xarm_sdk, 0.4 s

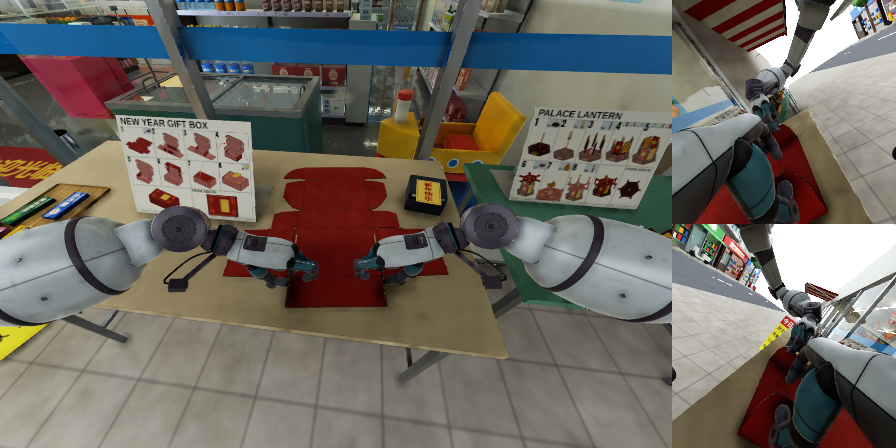R 484 -90 869, 0 36 -93, 0 93 36, 23, tips 24 28 132, 25 88 134, 8 55 91. L 478 90 870, -1 -37 -93, -2 93 -37, 22, tips 24 -29 132, 25 -88 134, 9 -54 91. Base. Head 0 48. Camera 228 0 1345, 67 0 -74, 0 -100 0
right.set_servo_cartesian([483.7, -90.1, 869.5, 159.0, -0.1, 179.9])
right.set_gripper_position(162)
right.move_thumb(24.3, 28.4, 132.3)
right.move_index(25.1, 88.2, 134.2)
right.move_middle(8.4, 54.7, 90.7)
left.set_servo_cartesian([477.9, 89.9, 870.2, -158.5, -0.8, -179.2])
left.set_gripper_position(160)
left.move_thumb(24.5, -28.5, 132.3)
left.move_index(25.1, -88.1, 134.3)
left.move_middle(8.6, -54.5, 91.4)
base.move(0.0, 0.0, 0.0)
head.move(0.0, 47.9)

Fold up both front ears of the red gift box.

right.set_servo_cartesian([483.4, -56.2, 835.6, 158.4, 0.1, 179.8])
right.set_gripper_position(80)
right.move_thumb(25.1, 36.0, 131.1)
right.move_index(25.9, 81.3, 133.0)
right.move_middle(8.5, 54.4, 84.1)
left.set_servo_cartesian([477.6, 56.7, 836.0, -158.0, -0.6, -179.2])
left.set_gripper_position(78)
left.move_thumb(24.8, -36.0, 131.1)
left.move_index(25.8, -81.3, 133.1)
left.move_middle(8.6, -53.8, 84.8)
base.move(0.1, -0.1, 0.0)
